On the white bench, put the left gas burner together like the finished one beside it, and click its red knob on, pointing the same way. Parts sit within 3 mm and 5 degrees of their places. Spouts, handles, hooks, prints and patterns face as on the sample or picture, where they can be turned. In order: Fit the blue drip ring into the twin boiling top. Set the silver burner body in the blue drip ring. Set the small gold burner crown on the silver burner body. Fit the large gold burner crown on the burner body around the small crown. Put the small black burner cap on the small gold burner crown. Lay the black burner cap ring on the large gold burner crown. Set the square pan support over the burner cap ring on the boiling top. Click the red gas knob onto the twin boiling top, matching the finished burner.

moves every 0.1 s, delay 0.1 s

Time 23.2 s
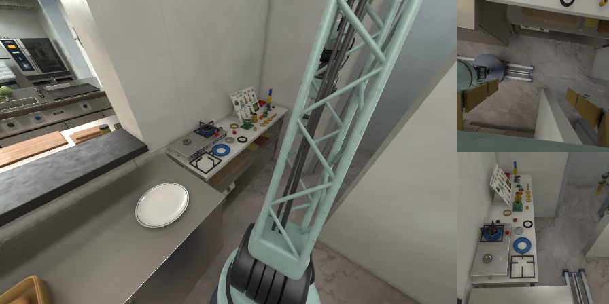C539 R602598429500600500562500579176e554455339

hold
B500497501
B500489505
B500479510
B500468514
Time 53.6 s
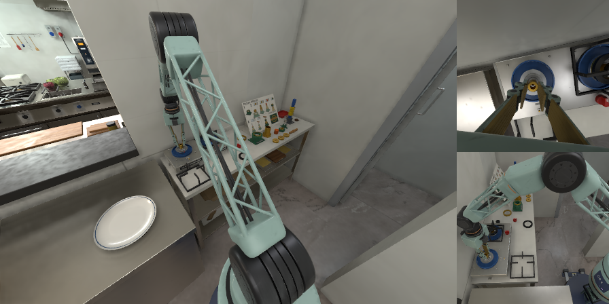C539 R413658477500600499595500530028e459504393

R500506501500500500517
hold
hold
hold
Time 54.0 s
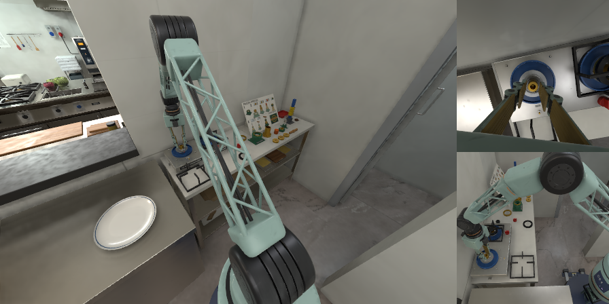C539 R413660477500600499595500530043e459506394

hold
hold
R500493500
R502485501
R513478506
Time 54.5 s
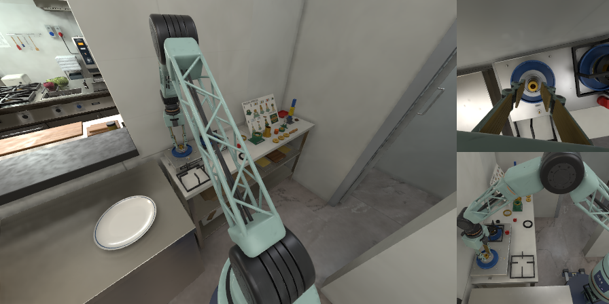C539 R413658477500600500595500530046e459505393

R526476513500499500540
R540480521500499500540
R547487525500499500540
R551494527500499500540
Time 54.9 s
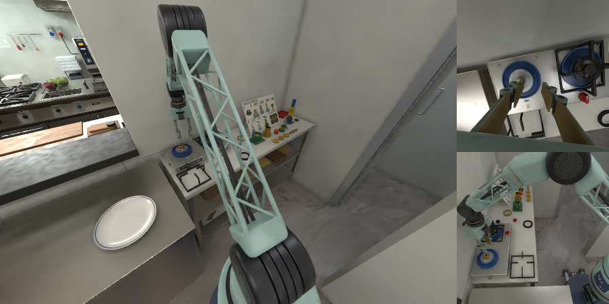C539 R425649484500600500595500531059e466501393

R552496527500498500532
R552496527
R552498528500499499500
R551499527500498499500
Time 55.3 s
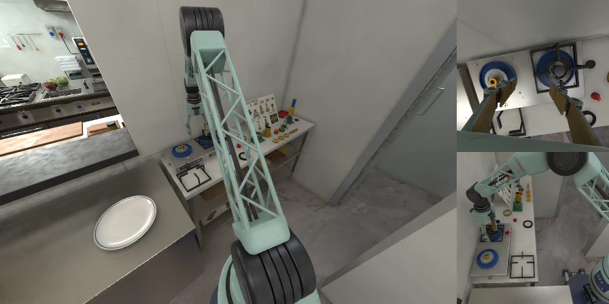C539 R447647495499600500594501534097e479501399

R551501527
R551501527501499499500
R552501528501499499500
R552502527501498499500
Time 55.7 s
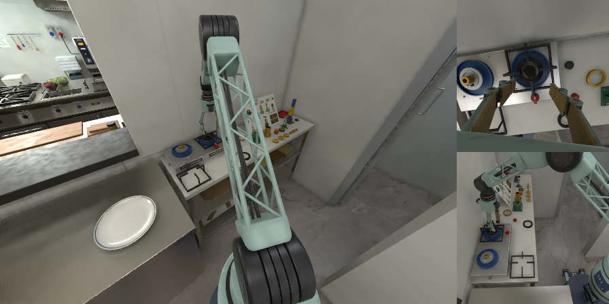C539 R468647506499600499593501536097e491505406

R552504527
R551505527501499499500
R551505527501498499500
R551508527
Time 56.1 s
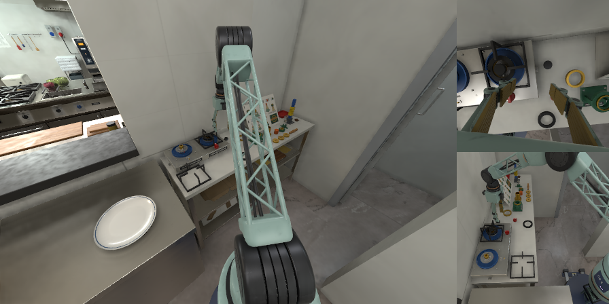C539 R492649519499600499592502539097e506513414

R551509527501499498500
R551512527501499499500
R549516526501498499500
R547523525
